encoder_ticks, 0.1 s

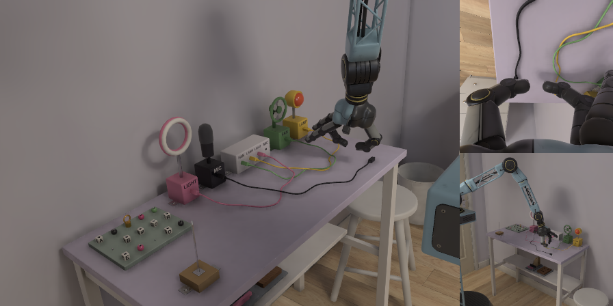R joints 33 57 -8 100 13 5 -60, 627 -491 67, 19 -26 -95, 97 20 14, 22, tips 0 -24 158, 30 125 157, 0 21 160, -30 125 156. Torso joints 638. Camera 45 647 625, 63 -66 -40, -75 -66 -9
2427,2698,1959,3184,2199,2109,1364,22,0,-24,158,30,125,157,0,21,160,-30,125,156,638

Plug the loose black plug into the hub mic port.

2351,2737,1830,3146,2310,2159,1399,22,0,-25,158,30,125,157,0,22,160,-30,125,156,638
